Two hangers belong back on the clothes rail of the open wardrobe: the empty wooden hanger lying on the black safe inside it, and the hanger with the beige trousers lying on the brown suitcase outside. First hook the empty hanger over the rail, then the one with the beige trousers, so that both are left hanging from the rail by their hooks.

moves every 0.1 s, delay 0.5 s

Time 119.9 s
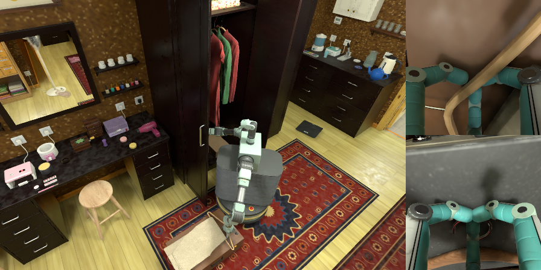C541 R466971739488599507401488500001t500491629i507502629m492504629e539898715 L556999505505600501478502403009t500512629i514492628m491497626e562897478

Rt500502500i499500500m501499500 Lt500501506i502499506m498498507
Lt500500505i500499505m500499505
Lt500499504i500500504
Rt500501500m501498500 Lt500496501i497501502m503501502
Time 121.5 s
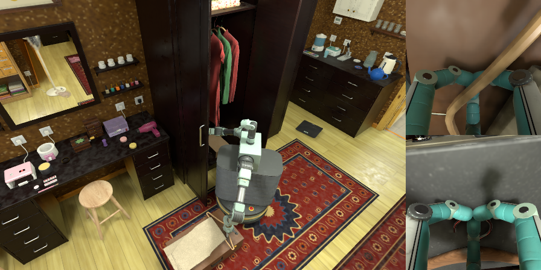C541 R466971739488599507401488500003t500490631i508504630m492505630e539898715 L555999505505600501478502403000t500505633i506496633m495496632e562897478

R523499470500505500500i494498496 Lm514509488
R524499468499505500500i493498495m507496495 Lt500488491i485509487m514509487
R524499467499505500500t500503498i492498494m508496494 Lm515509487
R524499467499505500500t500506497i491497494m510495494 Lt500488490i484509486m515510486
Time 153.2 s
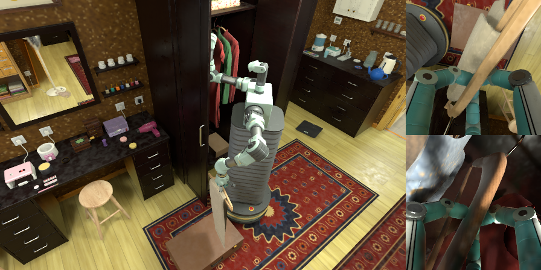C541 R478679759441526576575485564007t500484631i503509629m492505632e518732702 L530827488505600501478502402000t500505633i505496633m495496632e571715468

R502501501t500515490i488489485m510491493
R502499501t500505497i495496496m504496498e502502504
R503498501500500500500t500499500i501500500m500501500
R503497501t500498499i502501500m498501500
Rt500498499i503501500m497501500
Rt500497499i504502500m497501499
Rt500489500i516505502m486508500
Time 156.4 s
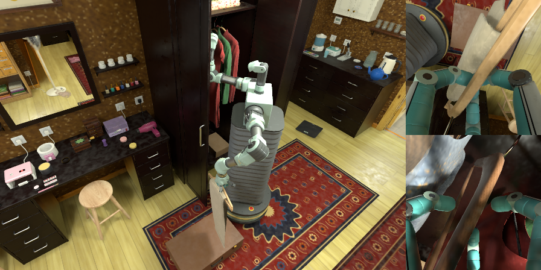C541 R481677755441526576575484564052t500466635i529517635m471517635e517731700 L530827488505600501478502402000t500505633i505496633m495496632e571715468

R531483484
R520489491
hold
hold
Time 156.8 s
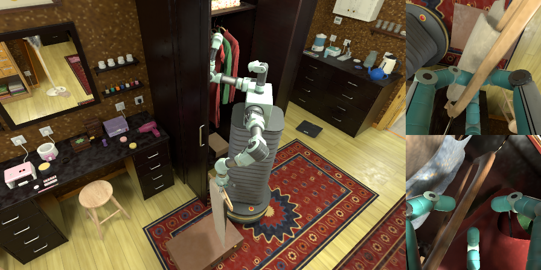C541 R489674746441526576575484564052t500466635i529517635m471517635e514726691 L530827488505600501478502402000t500505633i505496633m495496632e571715468

hold
hold
hold
hold
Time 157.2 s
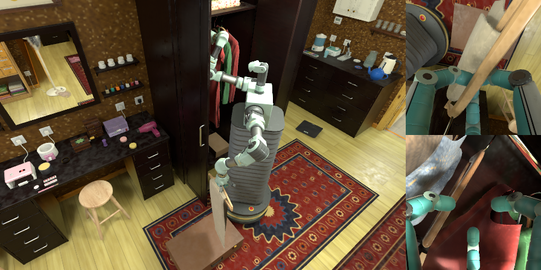C541 R499668740441526576575484564052t500466635i529517635m471517635e514718685 L530827488505600501478502402000t500505633i505496633m495496632e571715468

R503498502
R503498502
hold
hold
hold
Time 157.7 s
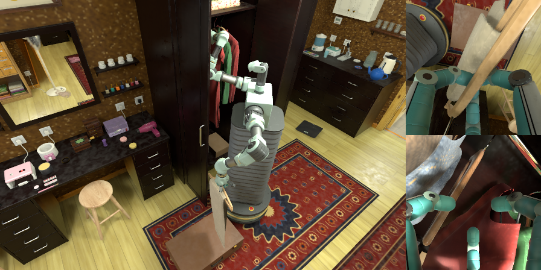C541 R499668740441526576575484564052t500466635i529517635m471517635e514718685 L530827488505600501478502402000t500505633i505496633m495496632e571716468

R501499500501499500500 L500495501
R498498497503498500500t500502498i499499498m501500498 L499492500
R492497491507496499500t500503499i497498499m503498499 L497486499501502501500
R485496485512493498500t500503498i498498498m502499498 L495479498501503501500
R476495476518489496500t500504499i495497498m505497498 L492470497502504501500
R468494469523485495500t500501499i499499499m501499499e497529504 L490460496502505500500
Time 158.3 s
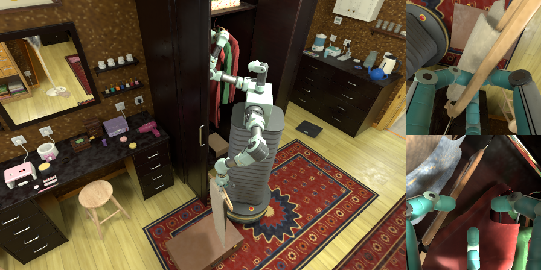C541 R499667740441526576575484564052t500466635i529517635m471517635e514717685 L530827488505600501478502402000t500505633i505496633m495496632e571715468

R463493461528483494500t500501500i496497498m503498498e498533507 L489453496503506500500
R461494457531481494500t500505498i492495496m507496496e501534514 L488449496503507500500
R463495454533480495500t500499501i499500500m501500500e502536518 L489448497504507501500
R465497453533479495500t500499501i503502502m498502502e505534521 L490448499504507501500
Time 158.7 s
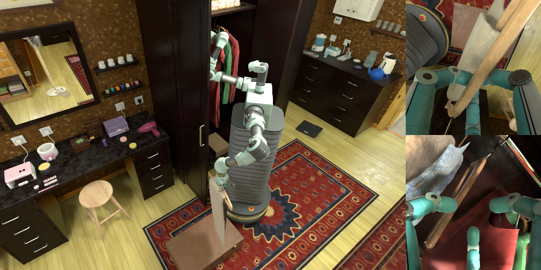C541 R497667737439522576573480565047t500468633i527516633m473516634e513719684 L529825487505600501477502403000t500505633i505496633m495496632e571714468

R470499451533479496500t500497501e508531526 L492448501503506501500
R473501450533479497500m497502501e510528527 L494449503503506500500
R479503448534478498500e512528530 L496452505503506500500
R483506447533477499500e514528532 L497452507503506500500
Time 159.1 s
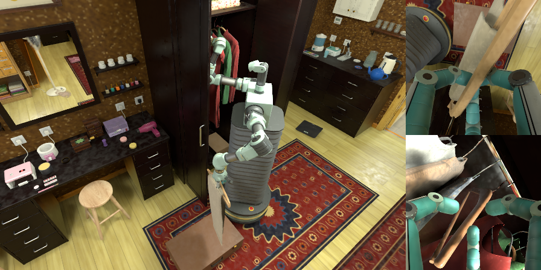C541 R484664724426504567559455567035t500472632i521512630m478512630e512728686 L525811486505600504470505405000t500505633i505496633m495496632e574707470

R489509446533477500500 L498452510503507501500
R494511445533476501500 L498450512503507501500
R501514444532475503500 L499450514503507501500
R507516443532474504500 L500451516504506500500
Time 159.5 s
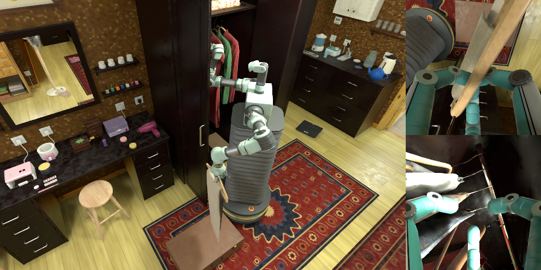C541 R474663708413487548543431558043t500470633i525514633m475515633e514737692 L522797486505600506464508407000t500505633i505496633m495496632e578700472

R514519442531474505500 L501451519504506500500t500484487i480512480m520513480
R520521441530473506500 L501452522504506500500t500489490i484509485m516509485
R526524440529473507500 L502453524503507500500t500493494i489506491m511506491
R532526440528472508500 L502454527503507501500t500497497i495502496m505503496
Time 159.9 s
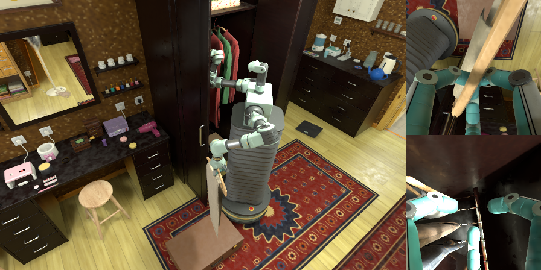C541 R469666691405475520531413539044t500470633i526515633m474515633e518745701 L521783488505599509458510410000t500505633i505496633m495496632e582694475

R537528440527471509500 L503455529503507501500t500500498i498500498m502500498
R541529440526471510500 L503456532503506501500
R545530440525471511500e513517510 L503458534503506500500
R547530440524471512500e509515505 L503461536503506500500
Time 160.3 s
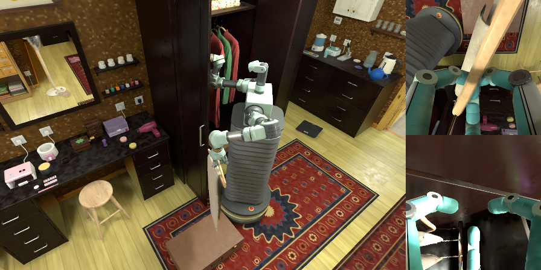C541 R472672671406470485528405517044t500470633i526515633m474515633e524751710 L521769494506599512452513413000t500505633i505496633m495496632e584688478

R549531441523472513500e505515499 L503463537503506500500m503500498
R549531441521473514500e503512497 L503465539504506500500
R550531442519474515500e500511494 L503467541504506500500
R551531442518474515500e495510488 L503469542503506500500
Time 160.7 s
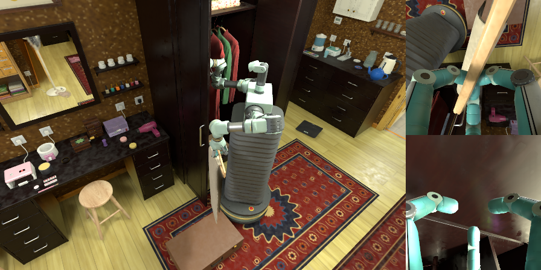C541 R483681651418471450534406498044t500470633i526515633m474515633e530757717 L521756502506599514446515417000t500507633i507495633m494496633e586683481

R551531443517475516500e491509483 L503473541503505500500
R550531442516476516500e486508476 L503476538502504500500i496502497
R549531442515477517500e483508470 L503481531502504500500
R548531441514478518500e481507464 L503485523502503500500
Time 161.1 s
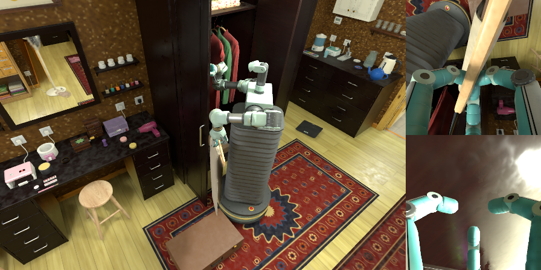C541 R498691632440477423548413488044t500470633i526515633m474515633e532761718 L521746513507598516441517421000t500508633i507495633m493496632e585678485

R547531439513479519500e479507457 L502490514
R545531438512480520500e479507452 L502492508i495502497
R541532436512482521500e478506446
R535532435511485521500e480505442
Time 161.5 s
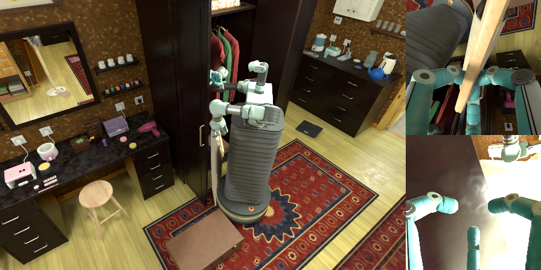C541 R511700616462484409563423488044t500470633i526515633m474515633e530764713 L522739524508598517438519424000t500508633i507495633m493496632e583674488

R525532435511489522500e482504441
R515531437511494521500e485502442
R502530442511500520500
R490527449510505518500
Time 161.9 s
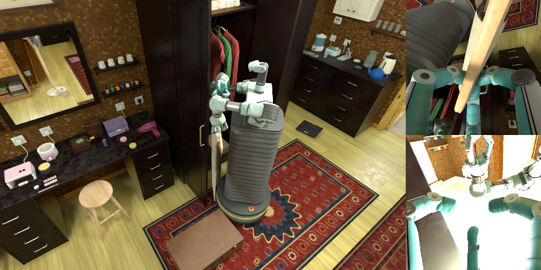C541 R527712595489493401580440495044t500470633i526515633m474515633e524766701 L522736530509598519436520426000t500508633i507495633m493496632e581672490

R482522460509508515500
R479516471507509512500
R482510482505508508500
R486506490503506505500
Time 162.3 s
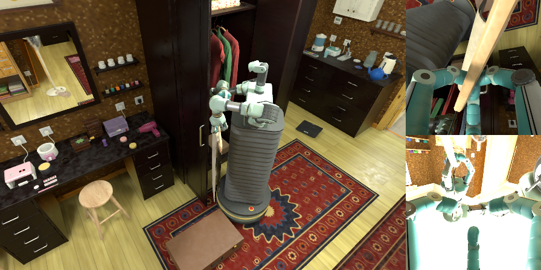C541 R535722574501504400592460499044t500470633i526515633m474515633e518768683 L522736530509598519436520426000t500508633i507495633m493496632e581672490

Lm503501498
Lt500497498
hold
hold
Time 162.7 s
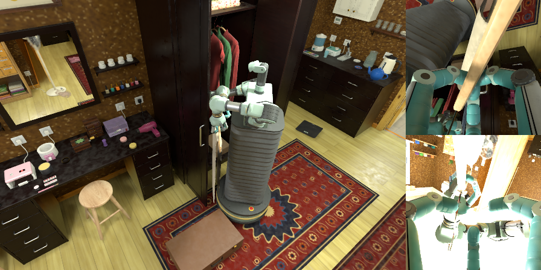C541 R529729562493512401596476490044t500470633i526515633m474515633e516767671 L522736530509598519436520426000t500508633i507495633m493496632e581672490

R501500499500500503500 Lm504501498
R501503496500498506500e502505497
R499508489501496513500e503509493
R498512482501494518500 Lt500497498
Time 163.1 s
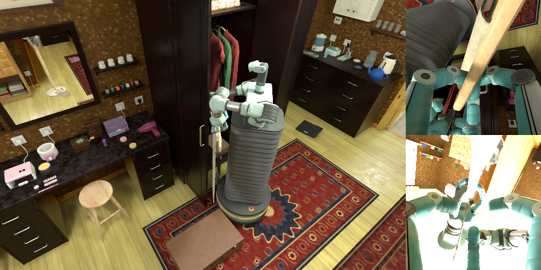C541 R526731560488514402597479485044t500470633i526515633m474515633e515766669 L522736530509598519436520426000t500507633i507495633m493496633e581672490

R497513477501493520500
R498511475500494518500
R499508474500496512500
R500505475
R500503478
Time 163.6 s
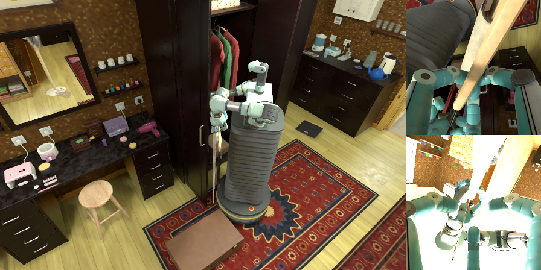C541 R526732558489514402598484487044t500470633i526515633m474515633e516767668 L522736530509598519436520426000t500507633i507495634m493496633e581672490

R501502481t500502500i496498500m504498500
R501501487t500509500m504497500
R501500492t500503500i495497500m504497500
Rt500505500i496497500m504497500
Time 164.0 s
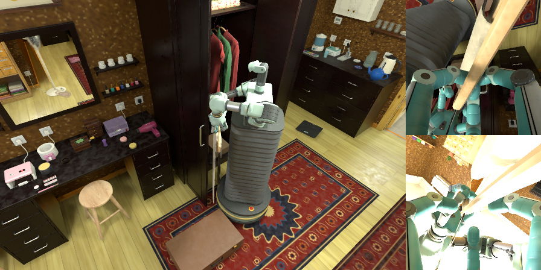C541 R525736551493513401600503493044t500470633i526515633m474515633e516770664 L522736530509598519436520426000t500507633i507495634m493496633e581672490

Rt500503500i496497500m504498500
R502498501i495497500m504498500
Rt500503500i495498500m504498500
Rt500503500i495498500m504497500
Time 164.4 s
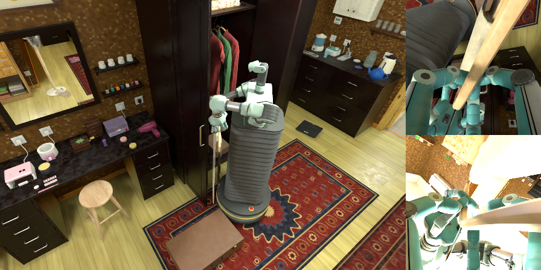C541 R524737544493513401600505494039t500472633i523513633m476514633e517770658 L522736530509598519436520426000t500507633i507495634m493496633e581672490

Rt500504500i495498500m505497500
Rt500504500i495497500m500500499
Rt500504500i496497500
Rt500504500i495497500
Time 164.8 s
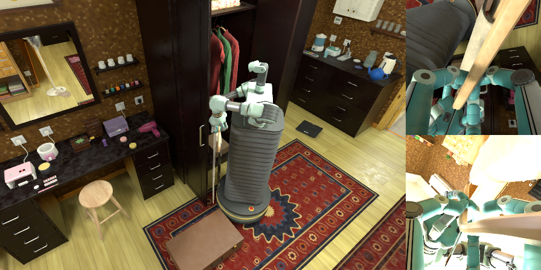C541 R524737543493513401600505494028t500478633i519510633m481511633e517770657 L522736530509598519436520426000t500507633i507495634m493496633e581672490

Rt500505500i495497500m499500500
Rt500505499i495497499
Rt500505499i495497499
Rt500505500i496498500
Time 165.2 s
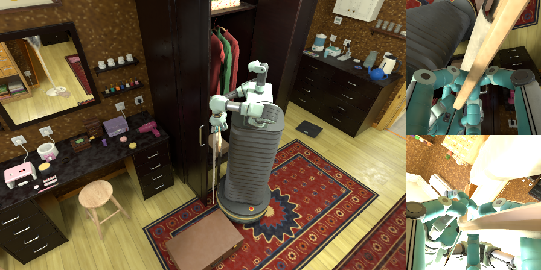C541 R524737543493513401600505494019t500482633i513508633m484509633e517770657 L522736530509598519436520426000t500507633i507495634m493496633e581672490

Rt500504500
Rt500504500
Rt500505500
Rt500502498i497497497m503498498
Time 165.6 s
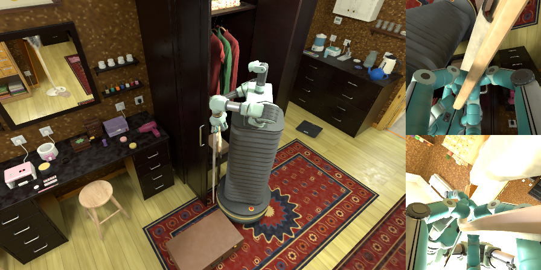C541 R524737543493513401600505494012t500487633i507504633m482510633e517770657 L522736530509598519436520426000t500507633i507495634m493496633e581672490

hold
Rt500502497i495495496m504497498
Ri497496497
Rt500503499m503498499
Rt500510494i489492490m511494493
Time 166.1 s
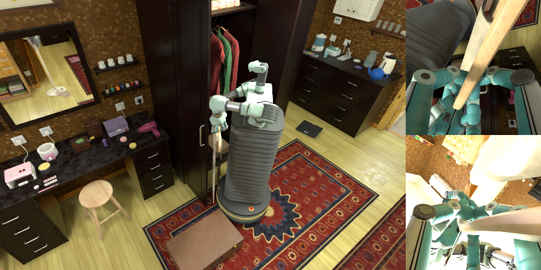C541 R524737543493513401600505494007t500493634i504504634m482510633e517770657 L522736530509598519436520426000t500507633i507495634m493496633e581672490

Rt500516488i481487480m519489485
hold
Rt500515488
Rt500516487i481486478m517490485
Rt500518485i480485475m519489482
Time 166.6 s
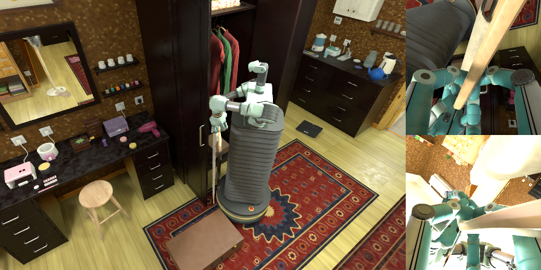C541 R524737543493513401600505494005t500492633i503504633m485509632e517770657 L522736530509598519436520426000t500507633i507495634m493496633e581672490

hold
Rm519488482
Ri480484476
Lm504502498
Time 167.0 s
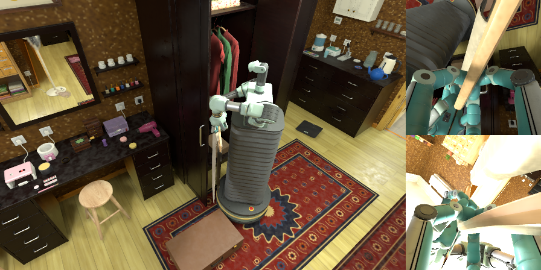C541 R524737543493513401600505494000t500494632i501504631m489507630e517770657 L522736530509598519436520426000t500507633i507495634m493496633e581672490

hold
hold
hold
hold
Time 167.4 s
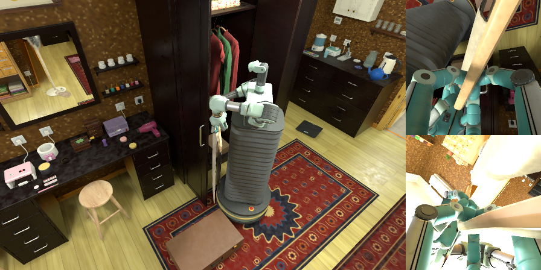C541 R524737543493513401600505494000t500495631i501505631m490506630e517770657 L522736530509598519436520426000t500507633i507495634m493496633e581672490

R502498502502500500500 L502498501501500500500
R502498502504500500500 L502499501502500500500
R502498502507500500500 L502501501504500500500
R502498502509500500500e491474500 L501502501506501500500
R502498501512501500500t500515488i483486481m515491486 L501503501508501500500
R502498501513501500500t500511492i487488487m511493491 L501504500508501500500
R502497501513501500500t500508494i491491491m507495494 L502504500508501500500
R502497501513500500500 L502505501508500500500e498520485
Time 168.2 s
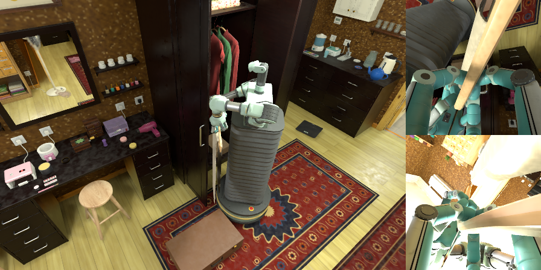C541 R524737543493513401600505494000t500495631i501505631m490506630e516769657 L522736530509598519436520426000t500508633i507495634m493496633e581672490

R502497502510500500500 L502504501506500500500t500502499i500499498m500499499e498517487
R502497502508500500500 L502502502505500500500m499498499
Lt500513501i509494499m490493500
L502499502t500519500i518489499m482488500
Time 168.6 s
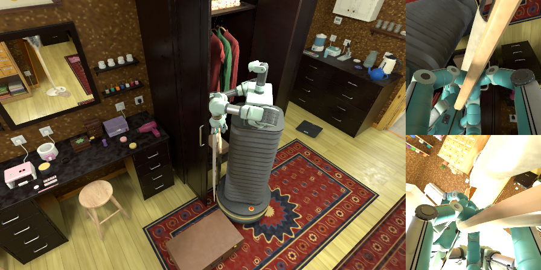C541 R524738543493525403600505494000t500495632i501505631m490506630e513760657 L522737530509596526435525428000t500508633i507495634m493497633e581676487

Lt500522500i524486499m477486500
Lt500514499i520490499
Li508496500
Li500501501m499500500
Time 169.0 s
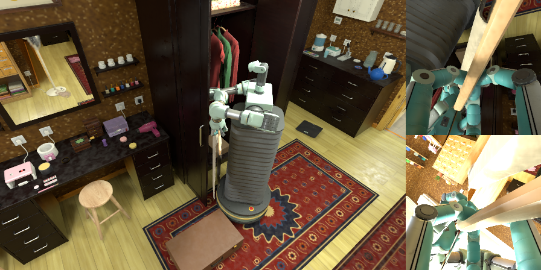C541 R524738543493536407600506494000t500495632i501505632m490506631e511750657 L522739530509594533435531430002t500509633i507494633m493496632e581681483

hold
Lm503502500
Lt500499500i499502500
hold
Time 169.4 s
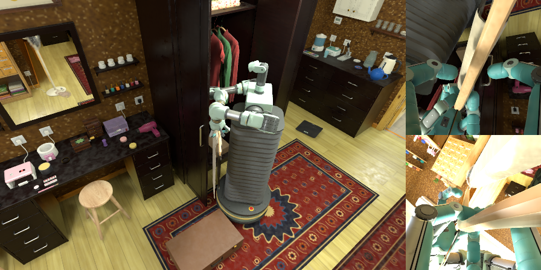C541 R524738543493538408600506494000t500495632i501505632m490506631e511748657 L522739531509594534435532431048t500531633i528482632m472484632e581682482

hold
hold
hold
hold
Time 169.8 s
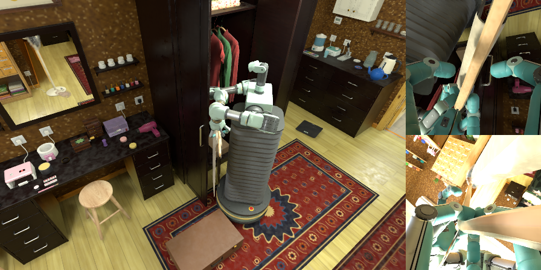C541 R524738543493538408600506494000t500495632i501505632m490506631e511748657 L522739530509594534435532431050t500533632i528483633m471483632e581682482

hold
hold
hold
L502498501
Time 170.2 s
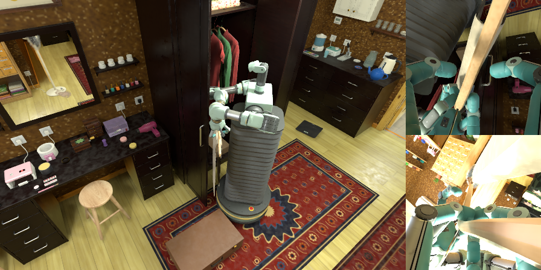C541 R524738543493538408600506494000t500495632i501505632m490506631e511748657 L522739530509594534435532431049t500532632i528484633m472484632e581682482

L502494499
L501489497
L500480494
L499472490
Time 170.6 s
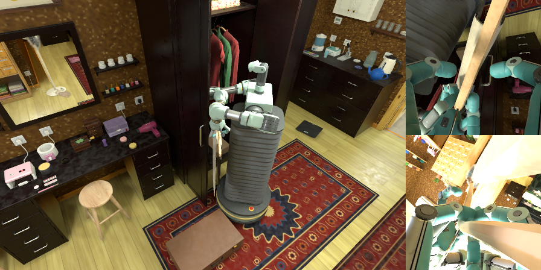C541 R524738543493538408600506494000t500495632i501505632m490506631e511748657 L522739530509594534435532431048t500532632i528484633m472484632e581682482

L500467480
L500467467
L502469451
L503472439
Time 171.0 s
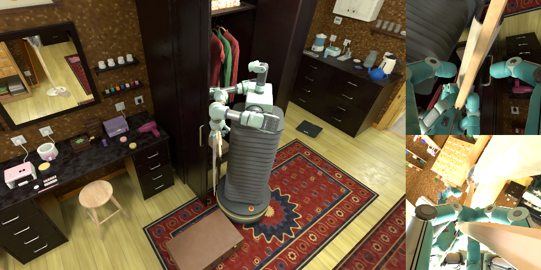C541 R524738543493538408600506494000t500495632i501505632m490506631e511748657 L522738530509594534435532431048t500532632i528484633m472484632e582682482

L504478442
L504483453
L503490472
L502494487
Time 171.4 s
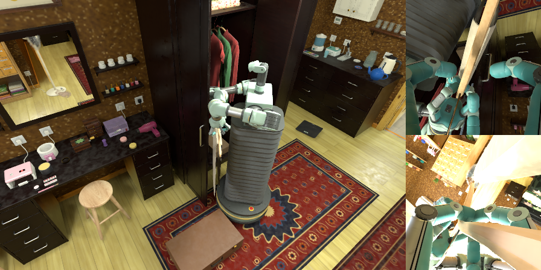C541 R524738543493538408600506494000t500495632i501505632m490506631e511748657 L521730525509594534435531431048t500532632i528484633m472484632e584679484

hold
L502498500
hold
hold
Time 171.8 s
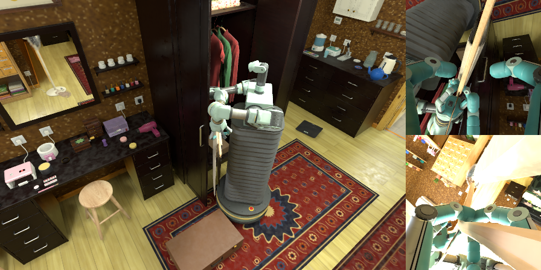C541 R524738543493538408600506494000t500495632i501505632m490506631e511748657 L521723509509593535435532431048t500532632i528484633m472484632e587677486

hold
hold
R501497501 L502498502
R501496502 L503498502
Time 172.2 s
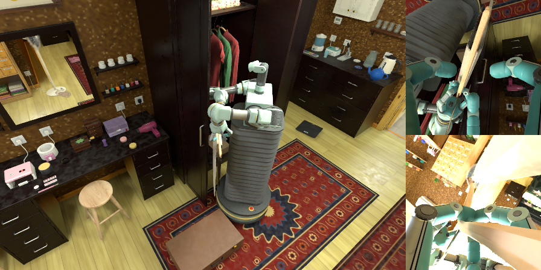C541 R524738543493538408600506494000t500495632i501505632m490506631e511748657 L521722504509593534435532431048t500532632i528484633m472484632e586676486

hold
hold
hold
hold
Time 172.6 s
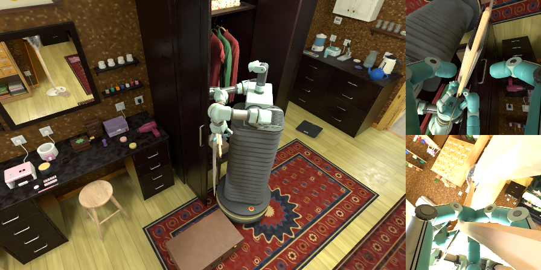C541 R524738543493538408600506494000t500495632i501505632m490506631e511748657 L521722503509594534435532431048t500532632i528484633m472484632e587676486

R502496502
R503495505
R505491509500501500500
R507487515500502500500
R509481523500503500500e498486512
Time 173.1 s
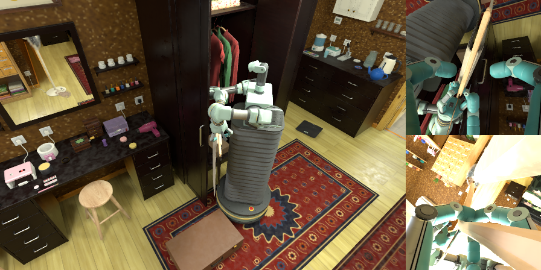C541 R524738543493538408600506494000t500495632i501505632m490506631e511748657 L522722503509594534435532431048t500532632i528484633m472484632e587676486

R512474531500503500500e497479521
R515468539500504500500t500511492i488489488m510494492
R517463546500505499500t500513490i486488485m512492489
R518459552500505499500t500514489i484487482m514491487
R519456555500505498500t500516487i482485480m516490485 L502499502
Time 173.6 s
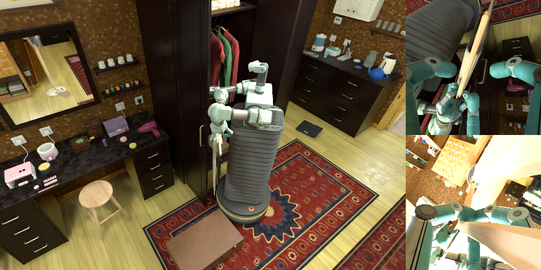C541 R524736545492538408600505494000t500495632i501505632m490506631e510746658 L522722503509594534435532431048t500532632i528484633m472484632e587676486

R519454557500505498500t500517485i480484477m518489482e509452549
R519454558500505498500t500518484i479484475m519488480
R519454558500505498500
R518454557500504498500
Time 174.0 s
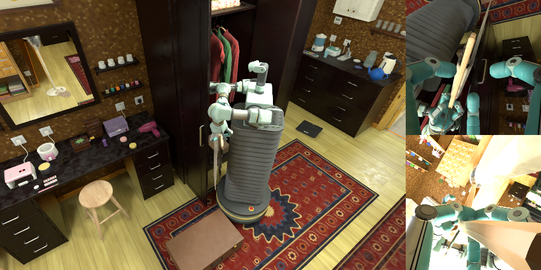C541 R527730553489538408599505490000t500495632i501505632m490506631e510738666 L522722503509594534435532431048t500532632i528484633m472484632e587676486

R518454557500504498500m519488481
R517454557499503497500
R516454557499504497500e532474552
R514454557499504497500
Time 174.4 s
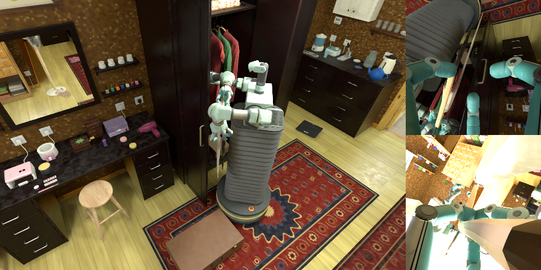C541 R532716571484538409599503484000t500495632i501505631m490506631e512723680 L522722504509594534435532431048t500532632i528484633m472484632e587676486

R513454558499505496500
R511455558499506496500
R511456559498507495500
R510458559498509495500
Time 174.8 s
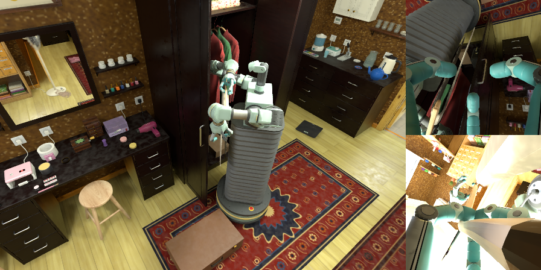C541 R537703589481538410598501480000t500495632i501505631m490506631e520710698 L522722504509594534435532431048t500532632i528484633m472484632e587676486

R509461559498512495500
R508464559498516495500
R507468558498519495500
R506471556497522495500
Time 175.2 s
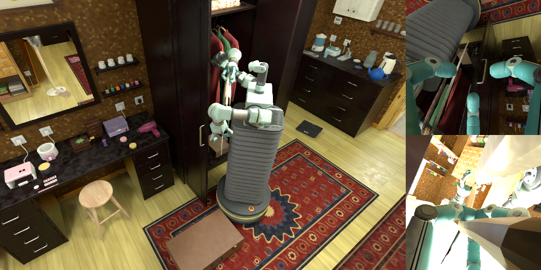C541 R541689606478538410597497475000t500495632i501505631m490506631e531703713 L522722504509594534435532431048t500532632i528484633m472484632e587676486

R506475554497525495500
R505479551497527495500
R505482549497528496500
R504485547497529497500
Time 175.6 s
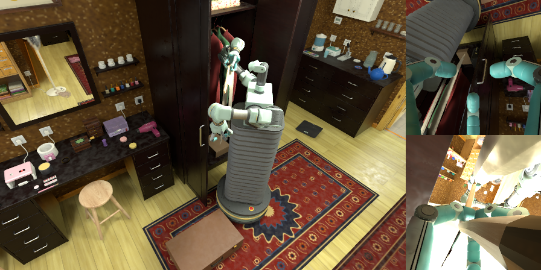C541 R543678623470538412593492465000t500495632i501505631m490506631e545699727 L522722504509594534435532431048t500532632i528484633m472484632e587676486

R504487545498530498500
R504488544498531498500
R504490543498531498500
R503490542497531498500
